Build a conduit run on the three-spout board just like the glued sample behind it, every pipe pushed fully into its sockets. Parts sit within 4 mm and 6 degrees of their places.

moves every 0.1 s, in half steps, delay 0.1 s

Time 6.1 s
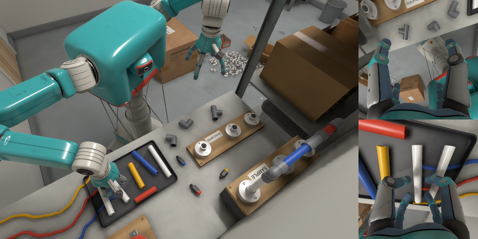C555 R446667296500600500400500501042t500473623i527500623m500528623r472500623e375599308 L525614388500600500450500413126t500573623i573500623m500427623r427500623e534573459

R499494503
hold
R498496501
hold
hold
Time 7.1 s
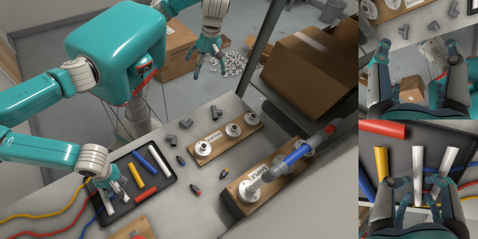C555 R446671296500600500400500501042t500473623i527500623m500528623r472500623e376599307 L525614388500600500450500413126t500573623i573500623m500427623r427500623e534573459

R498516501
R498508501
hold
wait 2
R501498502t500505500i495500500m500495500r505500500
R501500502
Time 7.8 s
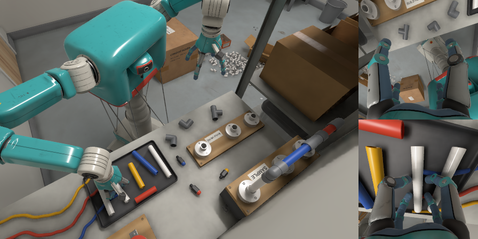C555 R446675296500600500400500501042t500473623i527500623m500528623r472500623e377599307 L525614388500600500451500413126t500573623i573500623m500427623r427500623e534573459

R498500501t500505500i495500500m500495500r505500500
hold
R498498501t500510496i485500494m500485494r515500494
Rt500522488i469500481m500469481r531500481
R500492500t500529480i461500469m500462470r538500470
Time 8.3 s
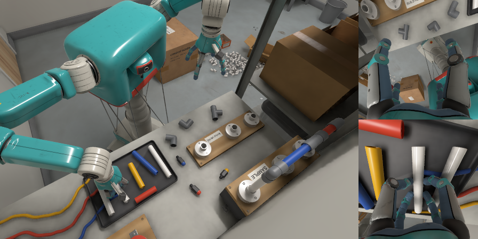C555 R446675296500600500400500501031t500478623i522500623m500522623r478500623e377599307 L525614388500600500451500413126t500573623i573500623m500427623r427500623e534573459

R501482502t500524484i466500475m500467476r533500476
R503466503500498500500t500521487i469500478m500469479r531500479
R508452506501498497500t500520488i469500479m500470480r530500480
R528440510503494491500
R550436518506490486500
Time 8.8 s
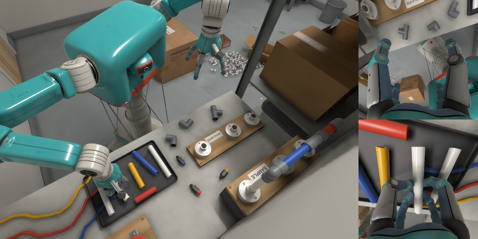C555 R447669296501600500400501500023t500482621i519500622m500519622r481500621e376599307 L525614388500600500451500413126t500573623i573500623m500427623r427500623e534573459

R575438531508486479500
R594442539512484471500
R608446543514480466500
R613450546516476464500e557474488
R615454552520474462500e562472491
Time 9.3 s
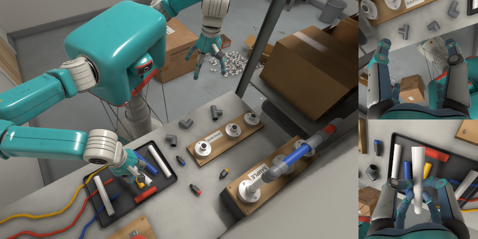C555 R469653305522597511404523487023t500482621i519500622m500519621r481500621e385595305 L525614388500600500451500413126t500573623i573500623m500427623r427500623e534573459

R616456554521472462500
R614460556523466461500
R615466558527462460500
R614472562530456457500
R612478567529452453500
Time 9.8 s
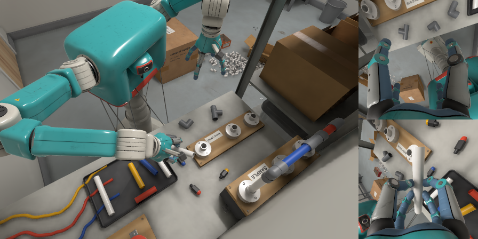C555 R501642320546580540424558470023t500482621i519500622m500519621r481500621e404590302 L525614388500600500450500413126t500573623i573500623m500427623r427500623e534573459

R611486572525450448500
R610492574520452443500e608566495
R610498576510462440500
R611500578503474436500
R610502574495490437500
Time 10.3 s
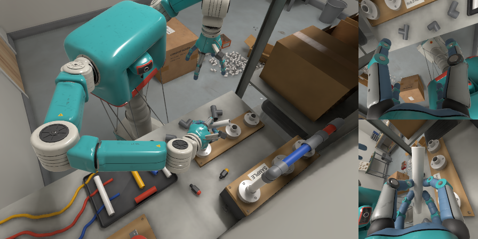C555 R532639340550544574477590462023t500482621i519500622m500519621r481500621e433605300 L525614388500600500450500413126t500573623i573500623m500427623r427500623e534573459

R611500572486506437500
R613498571480524437500
R614496569479538440500
R608498562481544447500
R597498555484546455500
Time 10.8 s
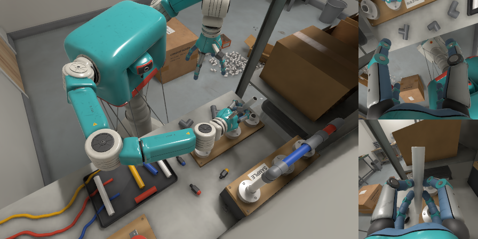C555 R563639359575518564522584450023t500482621i519500622m500519621r482500621e453623307 L525614388500600500451500413126t500573623i573500623m500427623r427500623e534573459

R574500542487540466500
R549504529491530478500
R524508517494518487500
R507510508
R501506502
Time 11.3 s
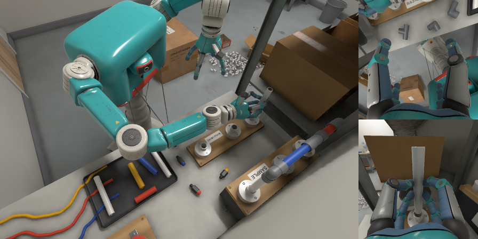C555 R582640368593501537525571434023t500482621i519500622m500519621r482500621e466634318 L525614388500600500451500413126t500573623i573500623m500427623r427500623e534573459

R498504501
hold
hold
hold
hold
hold
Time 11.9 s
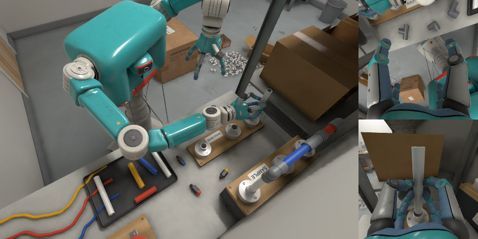C555 R582642368593500536525571434023t500482621i519500622m500519621r482500621e466636319 L525614388500600500450500413126t500573623i573500623m500427623r427500623e534573459

R498498501
R498500501499500498500t500519489i470500479r529500480
R497504503
R497508503501500497500
R497508503
R499508503
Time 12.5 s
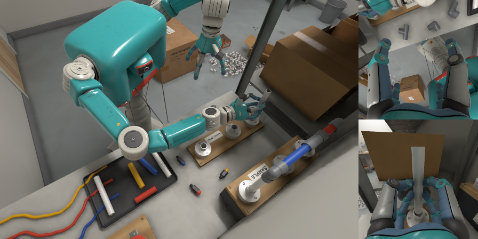C555 R582643368593499536526571434023t500482621i519500622m500519621r481500621e465639319 L525614388500600500451500413126t500573623i573500623m500427623r427500623e534573459

R499508503
R499510503
R498508501
R498510501
R498510501
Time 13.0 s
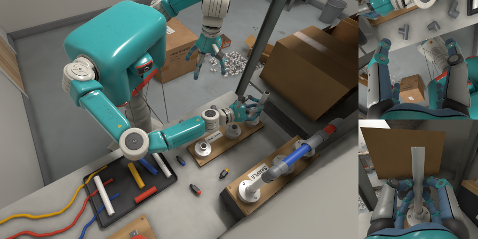C555 R582646368593499536526571434023t500482621i519500622m500519622r481500621e465642320 L525614388500600500451500413126t500573623i573500623m500427623r427500623e534573459

R498508501
R498508501
R496508501
R496508501
R498506501
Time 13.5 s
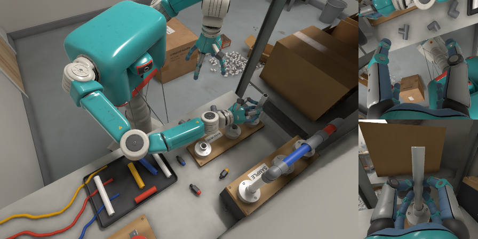C555 R582649368593499536526571434023t500482621i519500622m500519622r481500621e465646321 L525614388500600500451500413126t500573623i573500623m500427623r427500623e534573459

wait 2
R498500501
hold
R496500501t500510495i483500491m500483492r516500492
R496500501500500500500t500500499i499500500m500499500r501500500
Rt500499500i501500500m500501500r499500500
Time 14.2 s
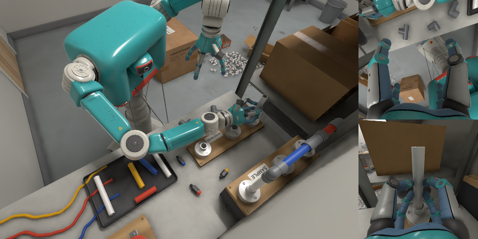C555 R582651368593499536527571434024t500482621i519500622m500519622r481500621e465647322 L525614388500600500451500413126t500573623i573500623m500427623r427500623e534573459

R496498501t500498500i502500500m500502500r498500500
R494498500t500497500i503500500m500503500r497500500
R489496497r497500500
R479494492i502500499m500503499
R466490486503502501500t500499500i502500500m500503500r497500500e473496473
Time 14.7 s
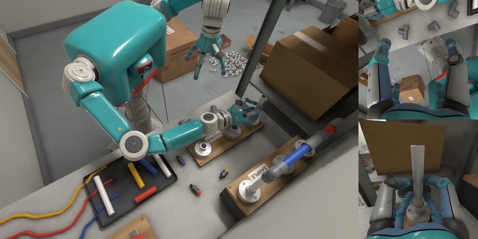C555 R581651368593499536527571434032t500477622i523500622m500522622r478500622e464647321 L525614388500600500451500413126t500573623i573500623m500427623r427500623e534573459

R451482478512506505500t500498501i503500501r497500501e462486460
R437470466525510511500t500497501i503500501m500503501r497500501
R427458454541516516500t500497501
R419448444557522522500i502500500r498500500
R415446437569528524500
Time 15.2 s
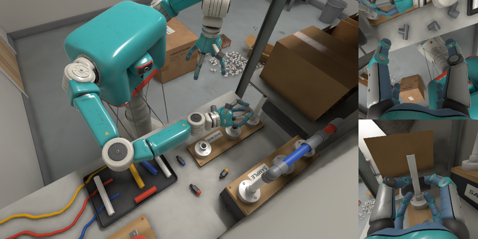C555 R567645360596500529516583447039t500474623i526500623m500526623r474500623e452640309 L525614388500600500451500413126t500573623i573500623m500427623r427500623e534573459

R411442432574532527500t500499500r499500500
R410444428576536526500m500501500
R411448425577538526500
R413456425577540524500
R413460423575542525500
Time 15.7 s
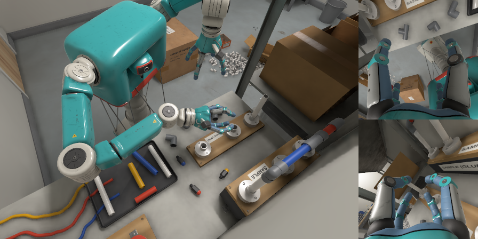C555 R543632340599513502487598512041t500473623i527500623m500527623r473500623e431627298 L525614388500600500451500413126t500573623i573500623m500427623r427500623e534573459

R412466421573546525500
R415474424570548524500
R415486424571552526500
R418496425567554525500
R414504429562558524500
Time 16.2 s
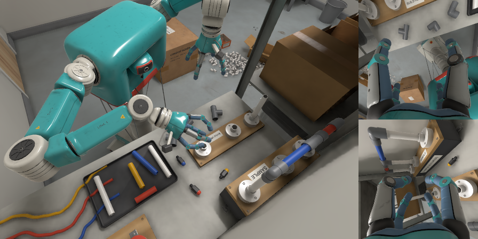C555 R520626319589541479489563577042t500473623i527500623m500528623r473500623e409613296 L525614388500600500451500413126t500573623i573500623m500427623r427500623e534573459

R412514434562560524500
R409522439560564523500
R407532444555566522500
R405538450553570521500
R400544456552572519500
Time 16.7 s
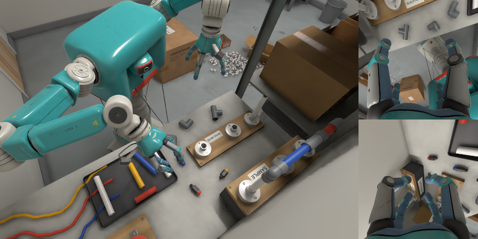C555 R496632301560573468532514594042t500473623i527500623m500528623r473500623e394604299 L525614388500600500451500413126t500573623i573500623m500427623r427500623e534573459

R396550462550572518500
R389554466548576518500
R387554475543576518500
R386558479541578518500
R390558483538576520500
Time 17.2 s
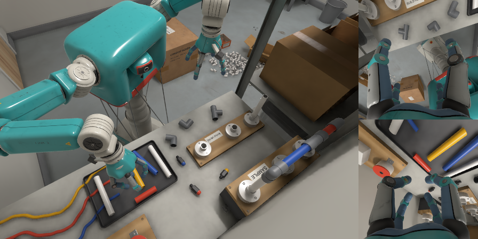C555 R467646291527594478585488551042t500473623i527500623m500528623r473500623e380597306 L525614388500600500451500413126t500573623i573500623m500427623r427500623e534573459

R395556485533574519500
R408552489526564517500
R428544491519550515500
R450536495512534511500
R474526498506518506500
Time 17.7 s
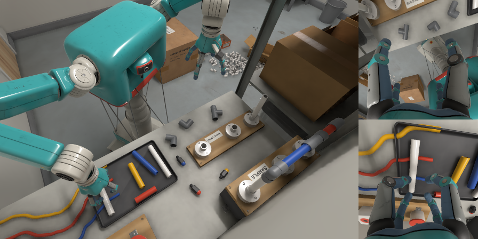C555 R442660288504600496600495493042t500473623i527500623m500528623r473500623e372591313 L525614388500600500451500413126t500573623i573500623m500427623r427500623e534573459

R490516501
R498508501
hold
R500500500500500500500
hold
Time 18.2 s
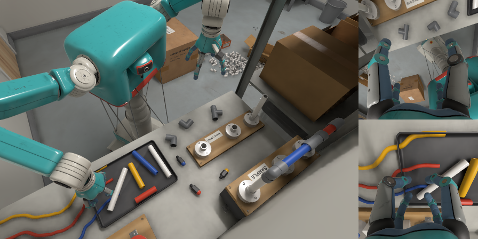C555 R437666287500600500598500481042t500473623i527500623m500528623r473500623e372592313 L525614388500600500451500413126t500573623i573500623m500427623r427500623e534573459

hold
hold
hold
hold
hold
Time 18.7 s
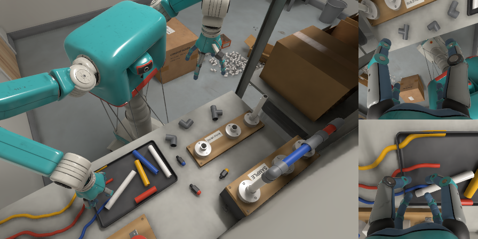C555 R437666287500600500598500481042t500473623i527500623m500528623r473500623e372592313 L525614388500600500451500413126t500573623i573500623m500427623r427500623e534573459

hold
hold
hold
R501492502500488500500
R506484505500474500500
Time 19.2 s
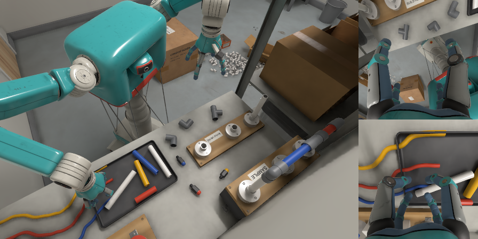C555 R437666287500600500598500481042t500473623i527500623m500528623r473500623e372592313 L525614388500600500451500413126t500573623i573500623m500427623r427500623e534573459

R513476507500454500500
R519472509502436499500
R524472509502420499500
R525478511502410499500
R526490511503404497500
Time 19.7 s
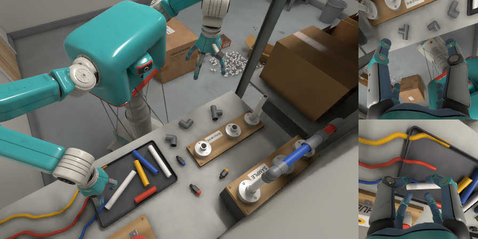C555 R441661289500600500596500529042t500473623i527500623m500528623r473500623e373593311 L525614388500600500451500413126t500573623i573500623m500427623r427500623e534573459

R526500511503402497500
R524506509502402499500
R524510509502404499500
R521510508499406498500
R519508507497412499500
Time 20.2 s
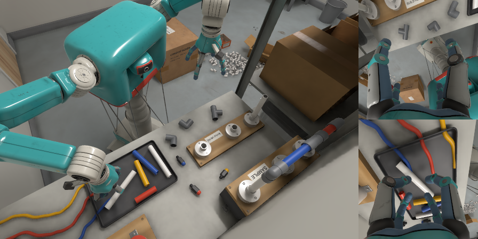C555 R448661292500600502537498593042t500473623i527500623m500528623r473500623e378598307 L525614388500600500451500413126t500573623i573500623m500427623r427500623e534573459

R514506506497424499500
R510508505497442499500
R505512503499464498500
R503512501500482500500
R500510500
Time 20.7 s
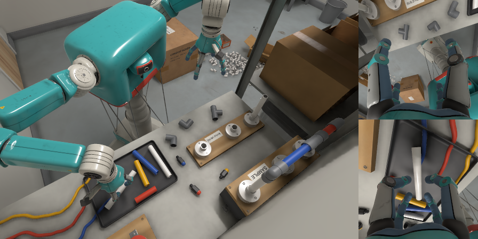C555 R452664293500600500477500597042t500473623i527500623m500528623r473500623e381601304 L525614388500600500451500413126t500573623i573500623m500427623r427500623e534573459

R498506501500498500500
R498502501
hold
hold
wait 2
R499506503
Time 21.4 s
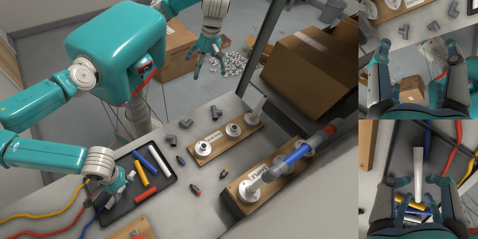C555 R452667293500600500474500597042t500473623i527500623m500528623r473500623e381602304 L525614388500600500451500413126t500573623i573500623m500427623r427500623e534573459

R499518503
R501528502
R501530502
R499526503
R498518501
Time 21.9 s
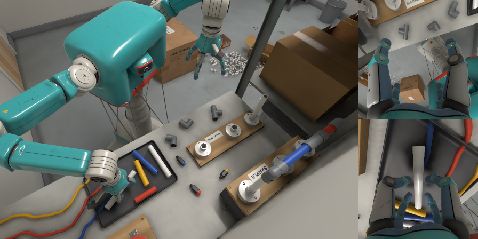C555 R453672293500600500474500597042t500473623i527500623m500528623r473500623e382603303 L525614388500600500451500413126t500573623i573500623m500427623r427500623e534573459

R498508501
hold
hold
R498498501t500503500i496500500m500497500r504500500
R498500501t500504500m500496500
Rt500504500i496500500r505500500
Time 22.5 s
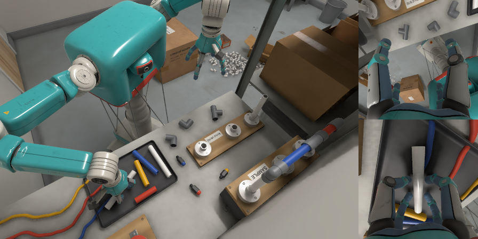C555 R452675293500600500474500597039t500474623i526500623m500526623r474500623e382604303 L525614388500600500451500413126t500573623i573500623m500427623r427500623e534573459

Rt500504500i495500500m500496500r505500500
Rt500504500m500496500
Rt500502499i496500498m500496498r504500498
R500490500t500514493i478500488m500479489r522500488
R501482502t500525485i465500475m500465476r535500475
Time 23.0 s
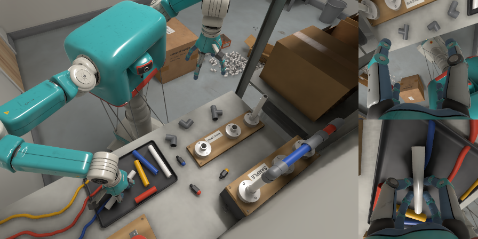C555 R452675293500600500474500597030t500479623i522500623m500522622r479500623e382604303 L525614388500600500451500413126t500573623i573500623m500427623r427500623e534573459

R503468503t500528481i462500470m500462471r538500469
R508458506499498498500t500527480i462500469m500463470r538500468
R526450515498490492500t500526482i464500471m500464472r537500470
R547448529494480489500e517494495
R573456544493468483500t500526482i463500469m500463470r537500469e533508485
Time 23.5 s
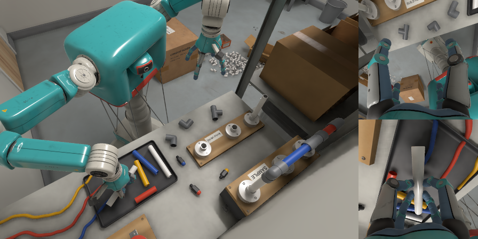C555 R455667294503600499471501596023t500482621i519500621m500519621r482500621e382603303 L525614388500600500451500413126t500573623i573500623m500427623r427500623e534573459

R592464553491460478500i462500469
R603474562487456473500
R608474564482454470500
R613472567475452466500
R613470567470450463500
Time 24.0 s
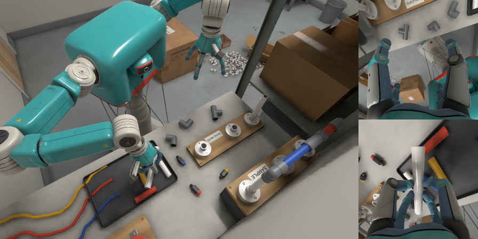C555 R484657310528596492439524575023t500482621i519500621m500519621r482500621e396608298 L525614388500600500451500413126t500573623i573500623m500427623r427500623e534573459

R611468566465452461500
R608466564460452458500
R608466564453454456500
R609466566446456454500
R609466566439460452500
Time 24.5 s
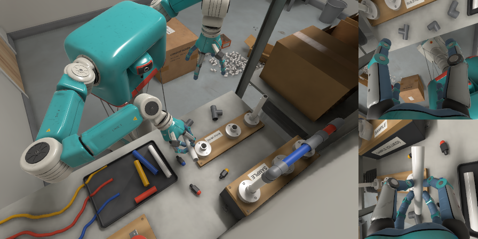C555 R515649327566572480432569527023t500482621i519500621m500519621r482500621e418617296 L525614388500600500451500413126t500573623i573500623m500427623r427500623e534573459

R612466567432464452500
R609472566432470457500
R608476569428474458500
R600482563432480463500
R589488556440486469500
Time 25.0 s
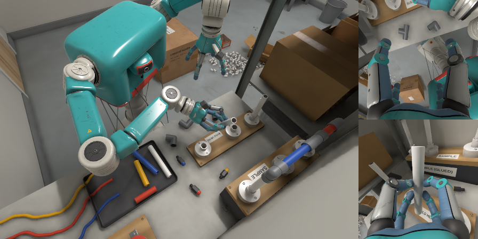C555 R545641345593524473466585459023t500482621i519500621m500519621r482500621e446627303 L525614388500600500451500413126t500573623i573500623m500427623r427500623e534573459

R566496542453492477500
R545502530467494483500
R522506516482498489500
R506510506
R500508500
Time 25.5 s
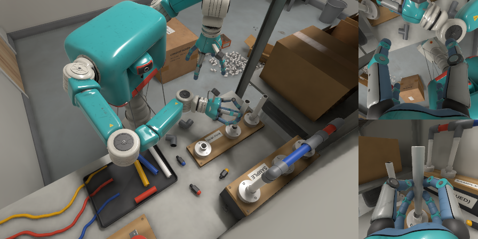C555 R559641354597500474482571432023t500482621i519500621m500519621r482500621e460633313 L525614388500600500451500413126t500573623i573500623m500427623r427500623e534573459

R498504501
R498500501
hold
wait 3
R498498501
R499502503
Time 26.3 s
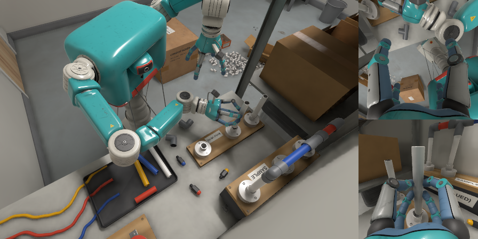C555 R559642354597500474482571432023t500482621i519500621m500519621r482500621e460634313 L525614388500600500451500413126t500573623i573500623m500427623r427500623e534573459

R501506502499500498500
R501506502
R501506502501500497500
R501508502501500497500
R498510501
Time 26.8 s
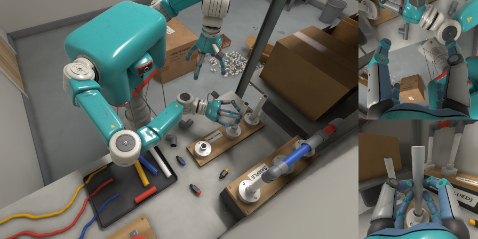C555 R559644354597499474483571432023t500482621i519500621m500519621r482500621e460635314 L525614388500600500451500413126t500573623i573500623m500427623r427500623e534573459

R498508501
R499508503
R498510501
R498508501
R498508501
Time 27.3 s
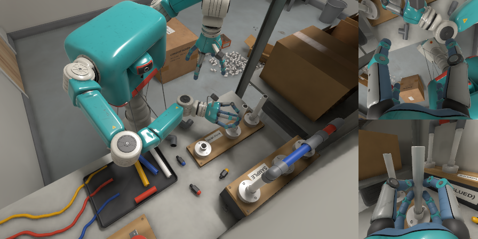C555 R560647354597498474483571432023t500482621i519500621m500519621r482500621e460638314 L525614388500600500451500413126t500573623i573500623m500427623r427500623e534573459

R498510501
R498510501
R498508501
R498504501
R498502501
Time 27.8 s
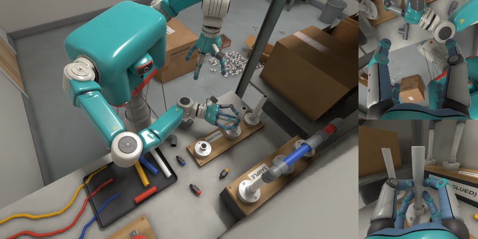C555 R560651354597498474483572432023t500482621i519500621m500519621r482500621e460640314 L525614388500600500451500413126t500573623i573500623m500427623r427500623e534573459

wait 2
Rt500514492i478500487m500478487r522500487
R496500501t500499500i499500500m500499500r501500500
Rt500499500i501500500m500501500r499500500
R496498501t500498500i502500500m500502500r498500500
R490498503t500498499i502500499m500502499r498500499
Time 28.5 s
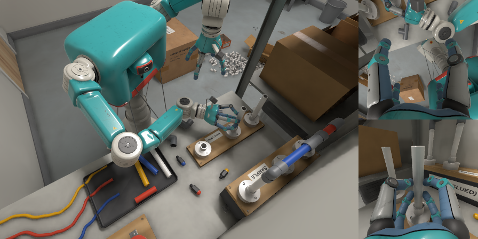C555 R559651354597498474483571432027t500480621i520500622m500520622r480500622e460640315 L525614388500600500451500413126t500573623i573500623m500427623r427500623e534573459

R482496504
R471494507501500502500m500501500
R459490509504502505500t500499501i502500501m500502501r497500501
R446488507511506513500t500497502i503500502m500503502r496500502
R437488499519510526500t500496502i504500502m500504502r496500502
